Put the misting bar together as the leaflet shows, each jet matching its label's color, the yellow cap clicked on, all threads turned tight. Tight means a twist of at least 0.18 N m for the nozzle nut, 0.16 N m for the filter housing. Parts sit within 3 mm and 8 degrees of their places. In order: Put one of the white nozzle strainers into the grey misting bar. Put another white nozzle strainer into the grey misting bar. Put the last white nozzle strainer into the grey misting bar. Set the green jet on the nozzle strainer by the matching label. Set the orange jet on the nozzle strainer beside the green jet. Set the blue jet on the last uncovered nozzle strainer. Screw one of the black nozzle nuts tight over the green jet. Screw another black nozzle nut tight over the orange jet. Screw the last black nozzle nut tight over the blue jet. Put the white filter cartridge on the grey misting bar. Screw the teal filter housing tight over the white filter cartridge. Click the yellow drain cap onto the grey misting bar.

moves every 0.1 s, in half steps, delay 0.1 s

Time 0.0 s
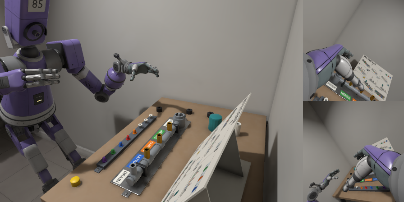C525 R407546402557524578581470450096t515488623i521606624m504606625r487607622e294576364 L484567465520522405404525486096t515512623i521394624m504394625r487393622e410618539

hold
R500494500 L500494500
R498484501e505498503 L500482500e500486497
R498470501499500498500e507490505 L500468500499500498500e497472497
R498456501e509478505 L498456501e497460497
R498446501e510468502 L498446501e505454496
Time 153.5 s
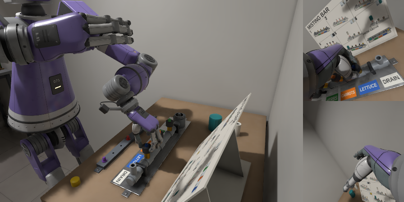C525 R473511353549524584586470458096t515488623i521606624m504606625r487607622e367550313 L489605381500600499407500538025t515474624i524434625m506434625r490460565e486557465

L500500500500532500500t501487497i499507498m500505498r500500497
L500500500500560500500t501487497m500506498r500500497e517468546
L500500500500584500500t501486497r500500497
L500502500500600500500t501485496i499508498m500507498r500500497
L498502501501606502500t501483496r500500497e524438539
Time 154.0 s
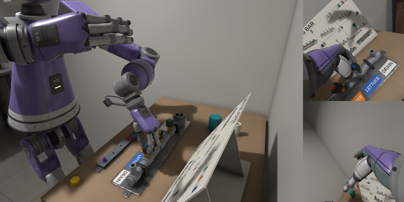C525 R473511354549524584586470458096t515488623i521606624m504606625r487607622e366550313 L489605381500600500445500583024t515473624i524434625m506434625r490460560e490548476

L498500501501598502500t502481495i498509498m500508497e528426516
L500502500498586501500t502482495m500509497r500499497
L500502500498572501500i498510497
L500500500500570500500
L500500500500570500500r500499499
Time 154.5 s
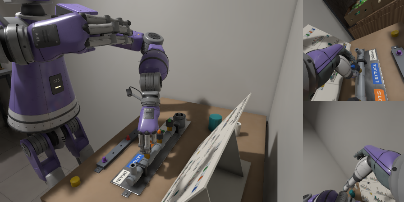C525 R473511354549524584586470458096t515488623i521606624m504606625r487607622e366550313 L489605382500600500520500598024t515473624i524434625m506434625r490459557e495534475

L500502500500570500500e503502466
L500502500500576500500
L500500500500590500500
L500500500500604500500e492514414
L499500498500606500500
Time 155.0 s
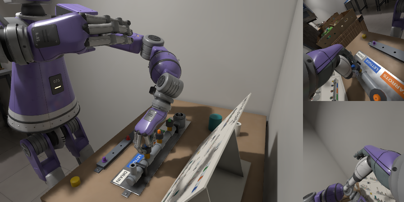C525 R473511354549524584586470458096t515488623i521606624m504606625r487607622e367550313 L489605381500600499583500555024t515473624i524434625m506434625r490458556e495537460

L499500498500604500500
L500500500502604499500e475492394
L498500501500606497500
L498500501500608497500
L500500500500596497500
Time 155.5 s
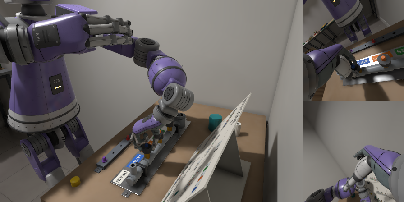C525 R473511353549524584586470458096t515488623i521606624m504606625r487607622e367550313 L489605381499600499593500462024t515473624i524435625m506434625r490458556e488536434

L500500500500578497500e473486445
L500500500502544499500t500490498i499505499m500505499r500499500
L500500500502492499500t500499500i500501500m500501500r500499500
L500500500500448497500t500501500i500499500m500499500r500501500
L500500500499418498500t500501500i500498500m500498500r500501500
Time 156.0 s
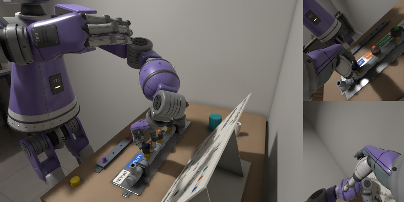C525 R473511353549524584586470458096t515488623i521606624m504606625r487607622e366550313 L488605381500600499585500447027t515475625i524433625m506434626r490457556e485535430

L501500502500402500500t500502500i500498500m500498500e536508579
L501500502501394502500t500502500i500498500m500497500
L501500502500396500500t500507500i500493500m500493500r500501503
L501500502498394501500t500506500m500493500r500501505e524502609
L500500500498392501500t500504500r500501507
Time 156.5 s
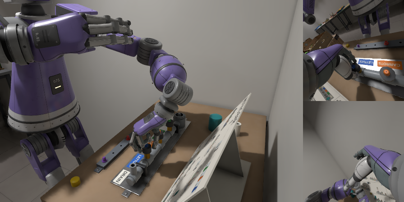C525 R473511353549524584586470458096t515488623i521606624m504606625r487607622e366550313 L489605381500600500593499538040t515481625i524427625m506427626r490459559e494537454

L500500500498394501500r500501506
L501502502497402500500r500500505e509480581
L501500502499414498500r500500503
L498498501497426500500
L496500501498430501500e497498534
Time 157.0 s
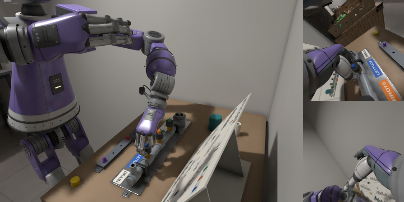C525 R473511354549524584586470458096t515488623i521606624m504606625r487607622e367550313 L489605382501600500533499595042t515482625i524425625m506425626r490460566e496531473

L494500499500430503500e487536534
L497500500498430501500e477568529
L502502499500422500500e466586522
L504500499500408500500
L504498499499400498500t500494500i500505500m500506500
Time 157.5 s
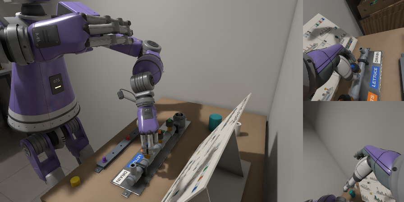C525 R473511354549524584586470458096t515488623i521606624m504606625r487607622e366550313 L488605382499600500462500593042t515482625i524425625m506425626r490460566e490547479

L502500499500394497500
L502500499502400499500t500494500i500505500m500506500
L499500498500422500500t500494500i500505500m500506500
L498502501502448499500t500495500i500505500m500506500
L498500501502474499500t500499500i500505500m500506500
